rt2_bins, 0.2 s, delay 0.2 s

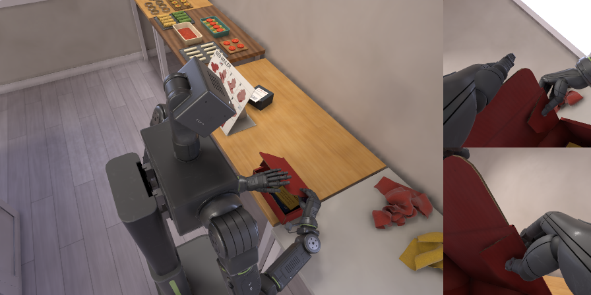R 463 -81 978, 27 91 -31, 66 6 75, 1, tips 11 28 104, 18 42 104, 3 41 106, -10 41 101, -24 40 92. L 351 -42 1017, 73 -28 -62, -55 31 -78, 24, tips 46 -87 63, 23 -119 84, 4 -129 86, -15 -122 82, -34 -103 71. Base. Camera -70 -413 1884, 30 57 -77, 89 -45 1

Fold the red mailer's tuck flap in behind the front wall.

0 128 128 128 128 128 128 254 128 128 128 128 128 128 128 128 128 128 128 128 128 128 128 122 127 113 129 122 128 177 128 128 128 128 128 128 128 128 128 128 128 128 128 128 128 128 128 128
